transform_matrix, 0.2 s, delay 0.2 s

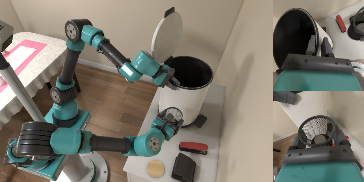R 729 63 1222, 37 91 -18, 93 -38 0, 77. L 707 204 1292, 80 4 -59, -35 -77 -53, 21. Camera 721 -451 1941, -20 64 -74, 96 29 -1
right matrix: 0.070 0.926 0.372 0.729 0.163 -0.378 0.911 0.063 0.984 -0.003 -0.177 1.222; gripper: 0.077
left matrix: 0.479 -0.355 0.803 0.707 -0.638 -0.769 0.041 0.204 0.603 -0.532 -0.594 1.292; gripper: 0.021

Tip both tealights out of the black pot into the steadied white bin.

right matrix: 0.067 0.939 0.336 0.739 0.109 -0.342 0.933 0.068 0.992 -0.025 -0.126 1.325; gripper: 0.071
left matrix: 0.481 -0.343 0.807 0.708 -0.637 -0.769 0.053 0.204 0.602 -0.539 -0.588 1.292; gripper: 0.015
